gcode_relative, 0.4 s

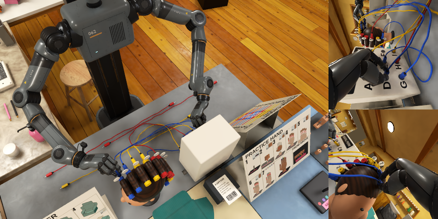R 665 -274 261, 73 35 -58, 32 58 75, 0, tips 15 35 123, 24 56 125, 6 45 64, -14 43 57. L 656 188 126, 74 -4 -67, -13 97 -20, 0, tips 17 -34 123, 24 -56 125, 6 -45 63, -14 -43 56. Camera 1031 -275 1196, -45 29 -84, 56 83 -1

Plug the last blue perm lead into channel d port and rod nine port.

T1 G91 G1 X0.0 Y-0.2 Z0.0
T2 G91 G1 X-5.9 Y1.3 Z-1.5 A0.0 B0.0 C0.0 S0.0
T2 M100 (thumb) 0.7 -4.6 -2.2
T2 M100 (index) -1.0 4.0 -3.0
